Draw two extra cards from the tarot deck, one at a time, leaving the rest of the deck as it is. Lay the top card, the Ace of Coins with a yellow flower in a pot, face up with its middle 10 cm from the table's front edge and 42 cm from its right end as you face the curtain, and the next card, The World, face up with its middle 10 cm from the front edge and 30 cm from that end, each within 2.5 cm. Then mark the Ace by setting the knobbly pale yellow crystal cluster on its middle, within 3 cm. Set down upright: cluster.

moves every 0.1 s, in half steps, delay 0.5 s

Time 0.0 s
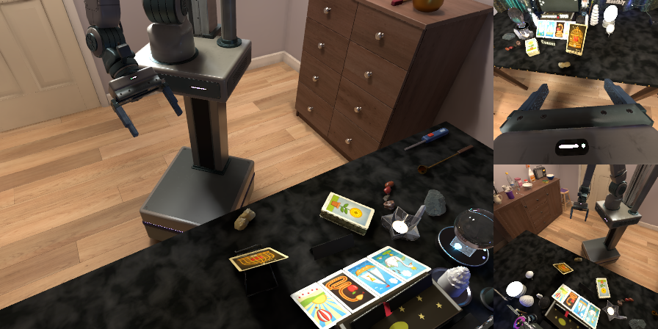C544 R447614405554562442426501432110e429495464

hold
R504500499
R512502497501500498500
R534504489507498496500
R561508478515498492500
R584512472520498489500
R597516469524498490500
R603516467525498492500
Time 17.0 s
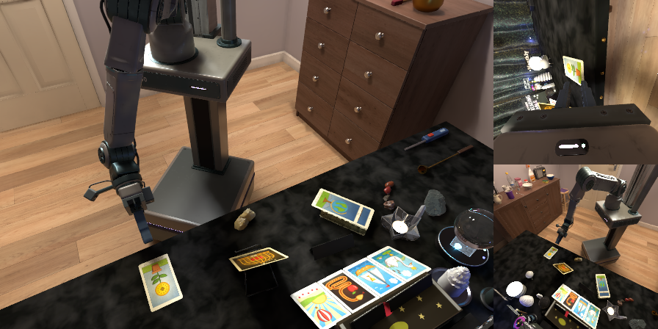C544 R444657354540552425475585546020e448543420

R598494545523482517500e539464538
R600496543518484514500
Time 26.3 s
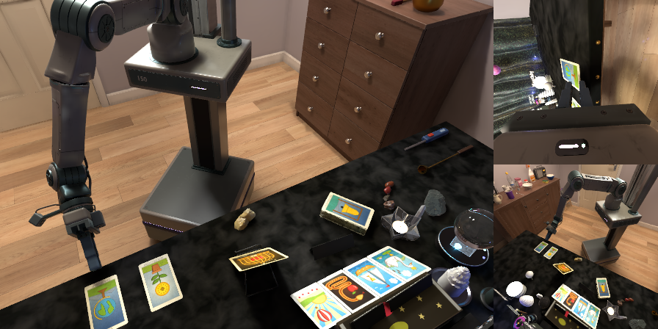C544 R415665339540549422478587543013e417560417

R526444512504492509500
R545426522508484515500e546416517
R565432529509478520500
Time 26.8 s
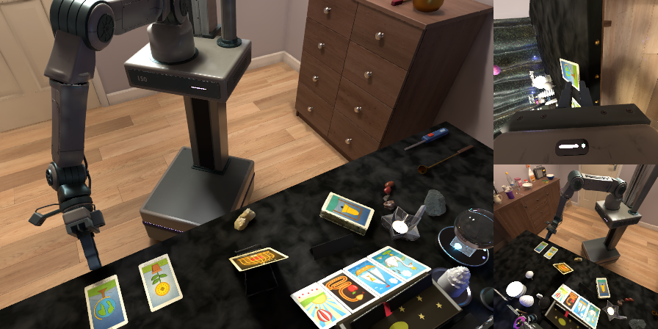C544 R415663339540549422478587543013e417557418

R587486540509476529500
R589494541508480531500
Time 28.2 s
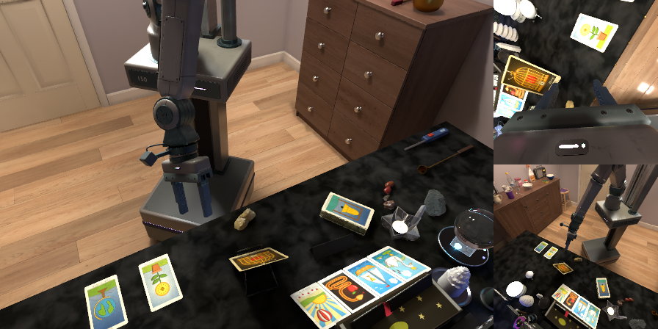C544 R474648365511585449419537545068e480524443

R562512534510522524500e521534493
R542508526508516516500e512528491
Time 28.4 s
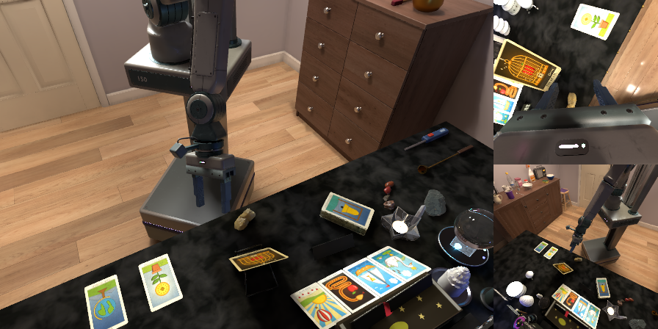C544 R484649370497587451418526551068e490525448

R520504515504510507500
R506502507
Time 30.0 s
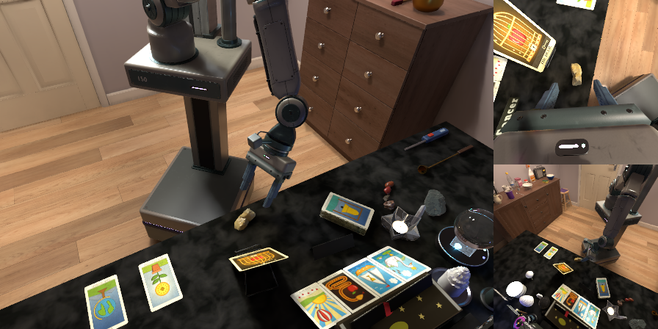C544 R503653379465587464428500570068e499535448

R492516494
hold
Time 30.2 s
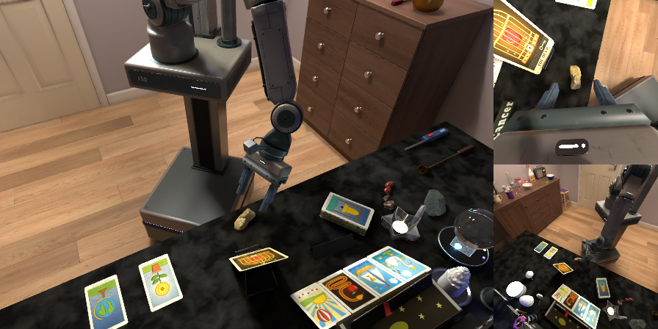C544 R500658377465587464428500569068e499539446

hold
R500500500500500500460
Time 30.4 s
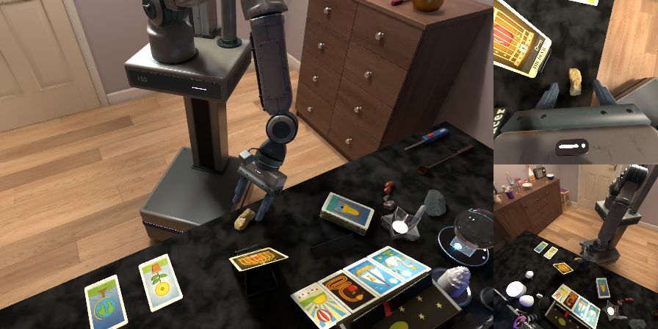C544 R498664375465587464427500569068e499544443

R500500500500500500460
R500500500500500500460
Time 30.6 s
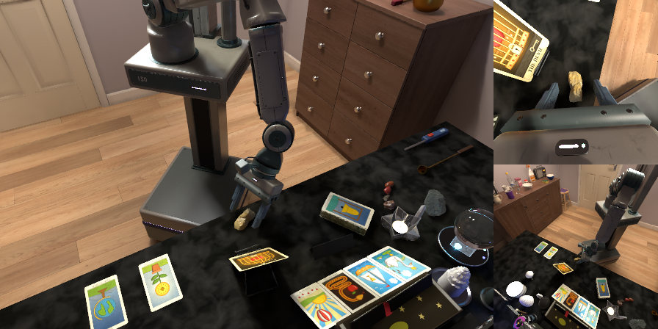C544 R496667373465587464428500569068e499545442

R500500500500500500472
hold
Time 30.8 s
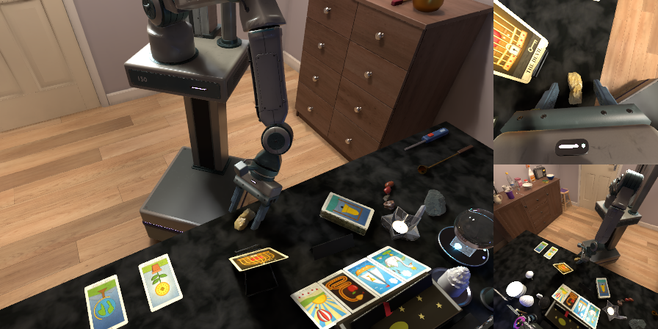C544 R496667373465587464427500569068e499545442

hold
R500498500
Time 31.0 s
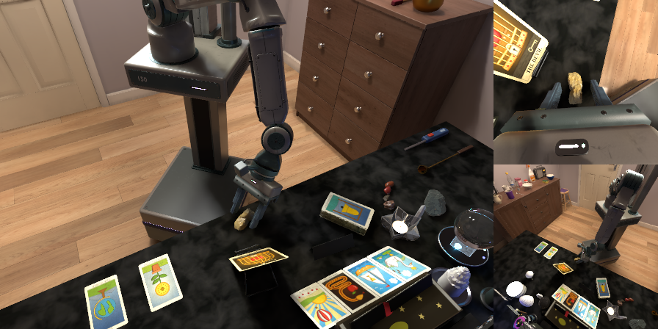C544 R496667373465587464427500569028e499545442

R500496500
R500488500
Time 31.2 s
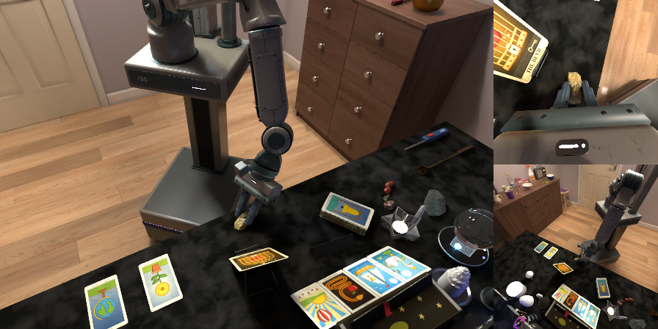C544 R496667373465587464427500569024e499545442

R500466500
R500446500
R498448500
R498464500
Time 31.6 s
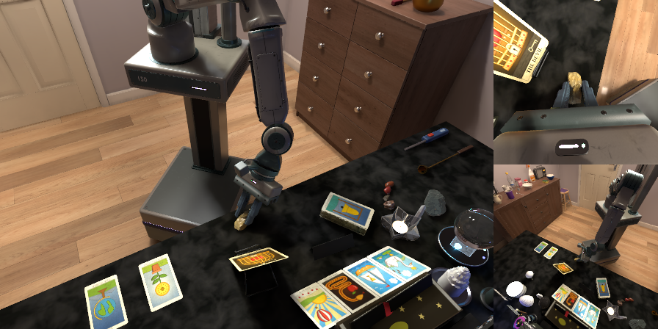C544 R497667373465587464427500569024e499545442

R500482500
hold
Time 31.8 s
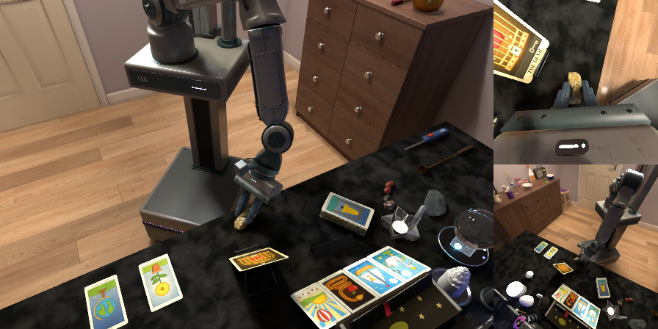C544 R497664373465587464427500569024e498543443

hold
hold
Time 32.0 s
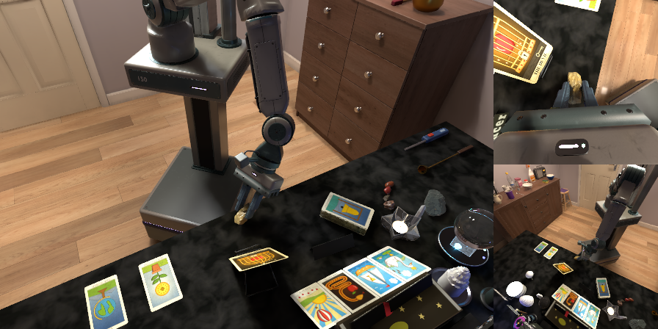C544 R496658373466587464427500569024e496538444

R495496495500498500500
R485494489500496500500
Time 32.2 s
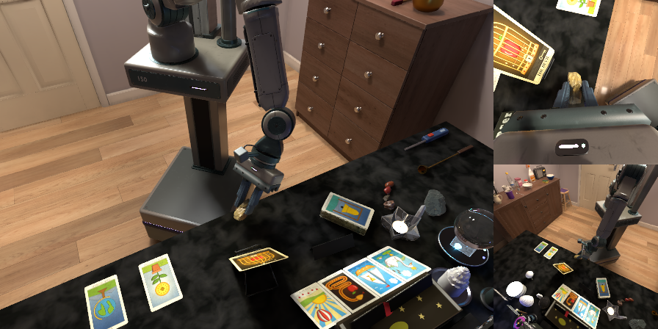C544 R496656373465587464427500569024e495537444

R463490475500492500500
R443486461500488500500
R426484447500484498500
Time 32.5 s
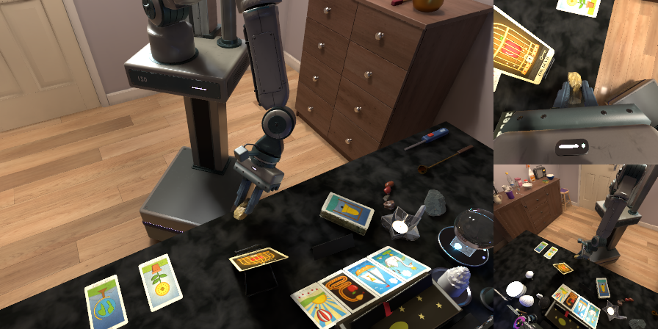C544 R496656373465587464427500569024e495537444

R419486440500482498500
R417492434500480500500e445496464
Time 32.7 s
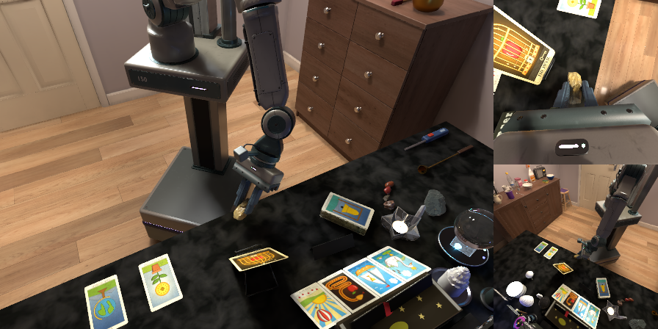C544 R495656372466587463426500568024e494536444

R421496432500480500500
R422504429500480500500
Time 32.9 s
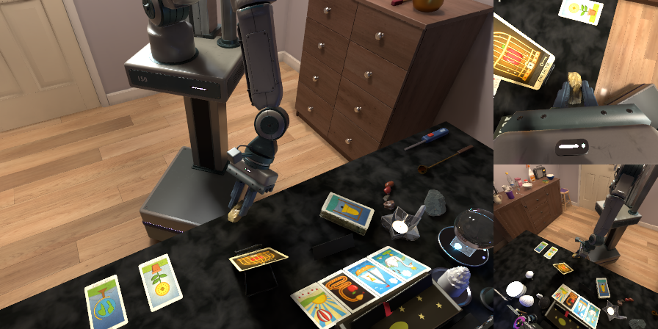C544 R489654368467587462424500565024e491535442

R423508427500482500500
R425514426500482500500
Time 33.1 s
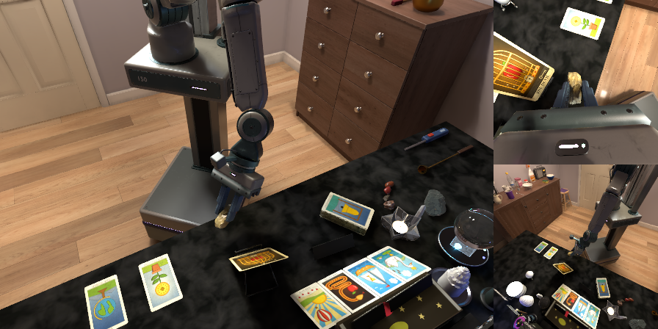C544 R481653362471587460420500559024e484533438

R430520427500482500500
R443526438500484498500
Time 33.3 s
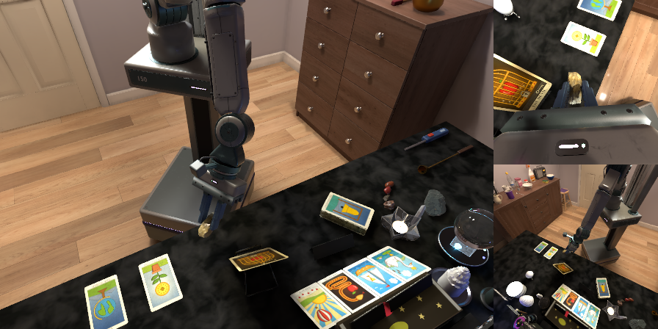C544 R472652355473587458415500553024e478533434

R459532455498488499500
R479534476
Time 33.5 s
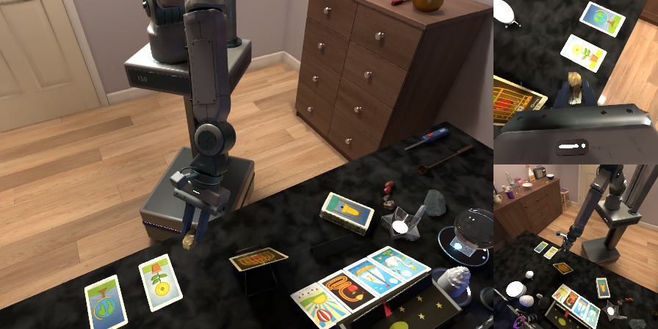C544 R463653348476587456412500547024e470536429

R494536491
R500534498
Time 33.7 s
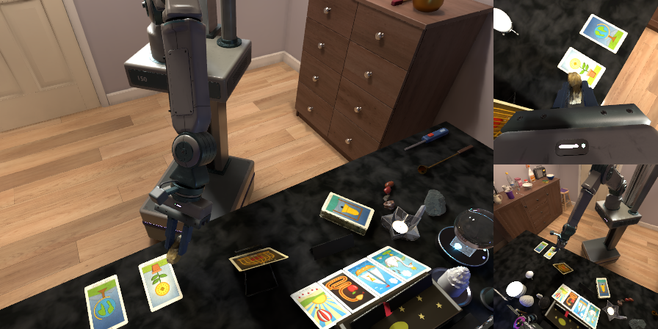C544 R456655340479587455409499541024e461539424

R500532500
R500520502
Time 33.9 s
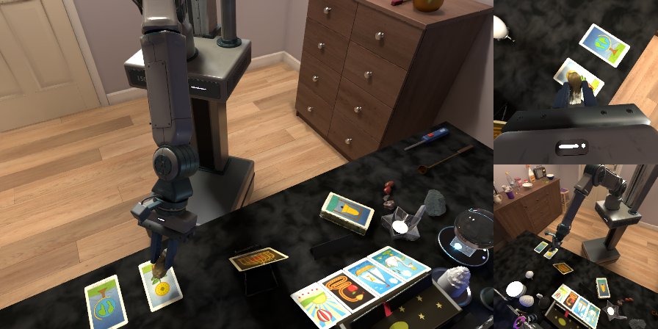C544 R451659335482587454407500537024e454544421

R500510500
hold
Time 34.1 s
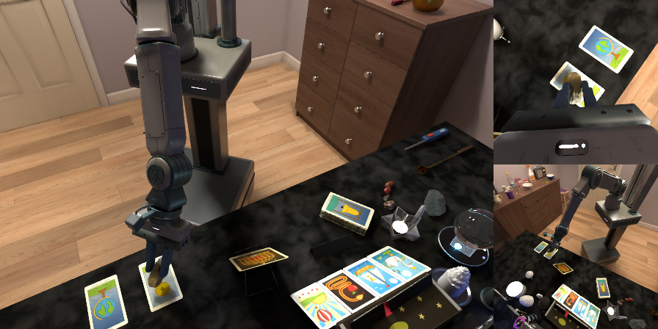C544 R450663333482587453407500536024e454547420

hold
R500504502502500500536
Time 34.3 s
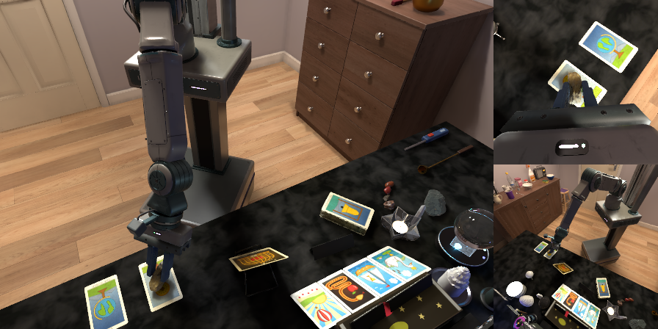C544 R450666333482587453407500536024e455550419

hold
hold
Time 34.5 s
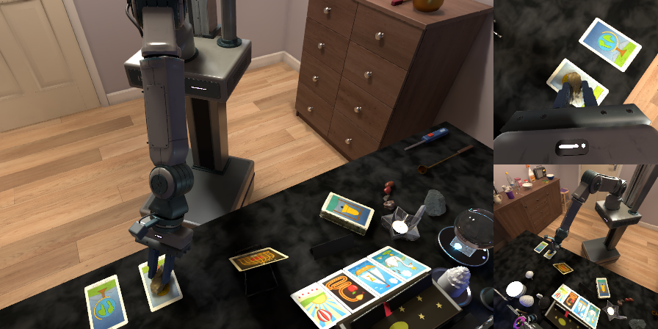C544 R450667333482586453407500536024e456551419

hold
hold
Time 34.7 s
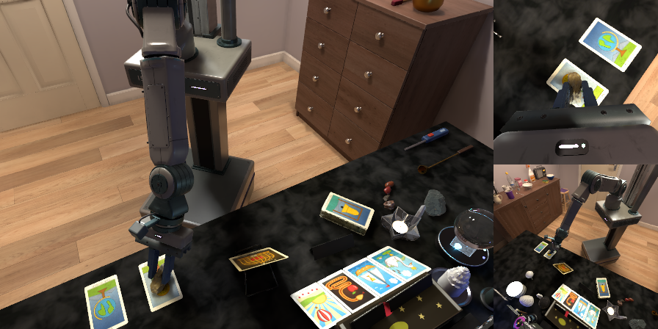C544 R450667333482586453407500536024e456551419

hold
R500496502
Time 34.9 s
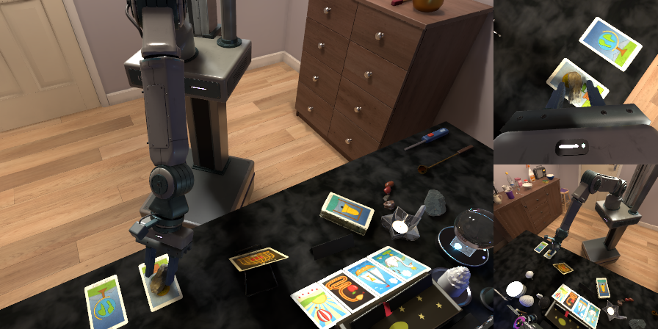C544 R450668333482587454407500536060e455551418

R502484508
R504468517
R510444531
R511428545
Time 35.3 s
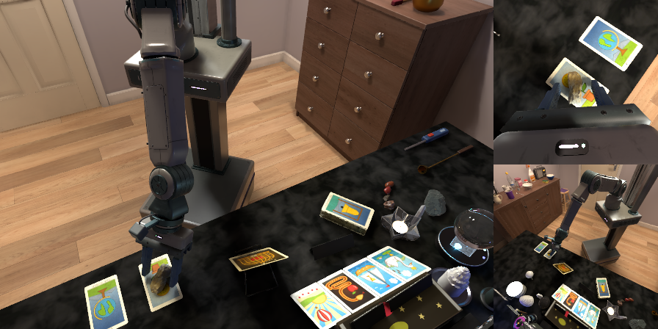C544 R450668333482587454407500536060e455551418

R507422558
R499426568500500502500
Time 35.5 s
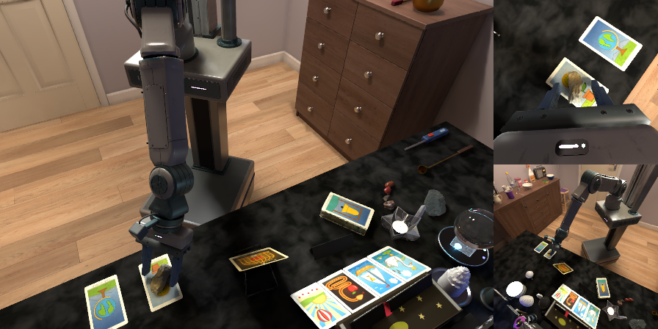C544 R450667334482587454407500536060e455550419

R496434571e531422558
R495442567
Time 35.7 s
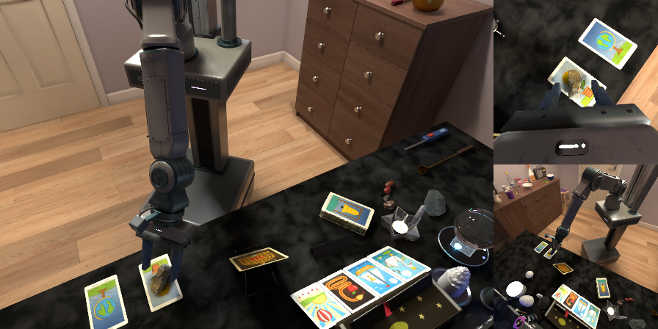C544 R451661337482587454407500536060e457544421

R496460549
R496478526
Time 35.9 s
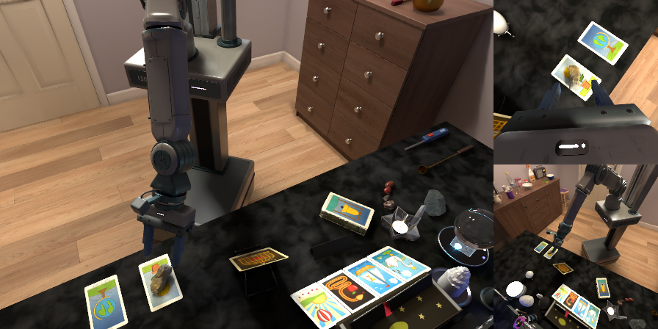C544 R452653343482587453407501536060e459535426

R498492509
hold
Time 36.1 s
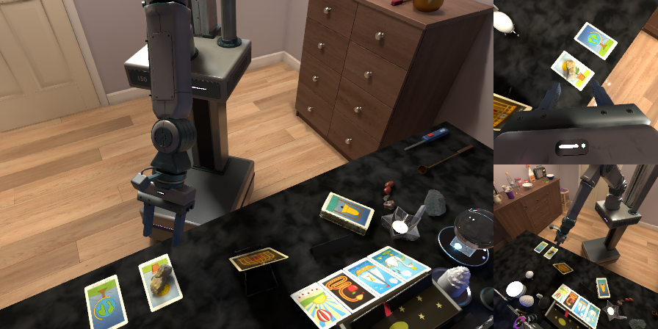C544 R452646351482587453407500536060e463526432

hold
hold
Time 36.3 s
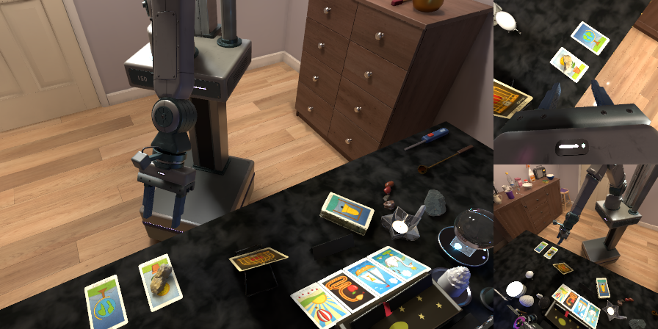C544 R452641357482587453407500536060e464520437

hold
hold
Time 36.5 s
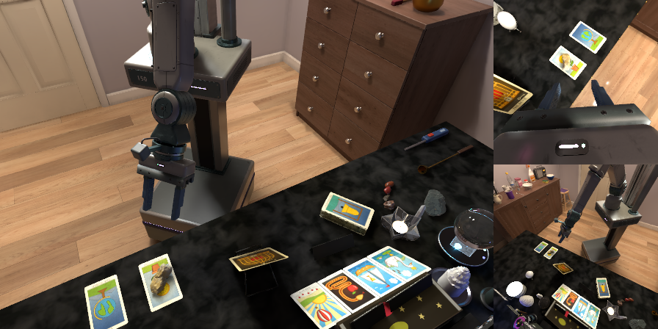C544 R452640358482587453407500536060e464519438

hold
hold
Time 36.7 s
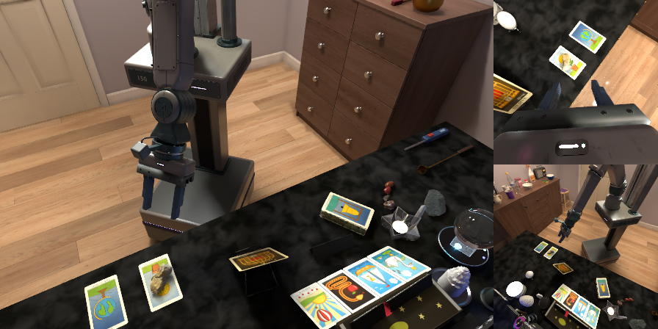C544 R452640358482587454407500536060e464519438

hold
hold
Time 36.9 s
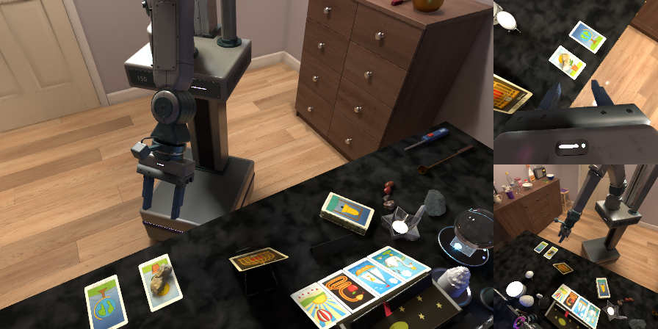C544 R452640358482587454407500536060e464519438

hold
hold
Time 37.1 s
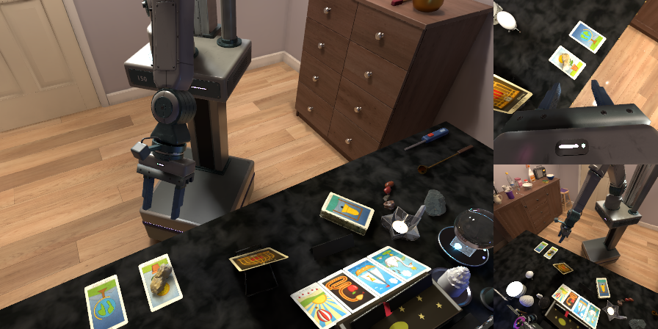C544 R452640358482587454407500536060e464519438

hold
hold
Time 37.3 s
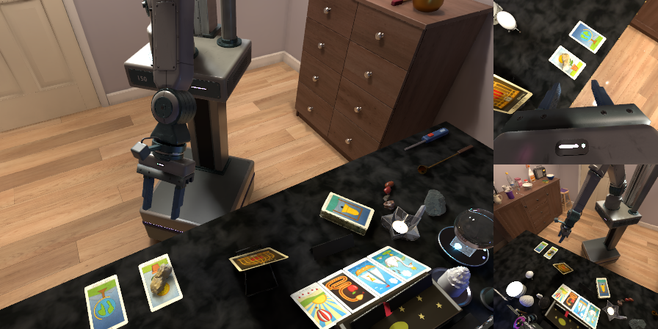C544 R452640358482587454407500536060e464519438

done
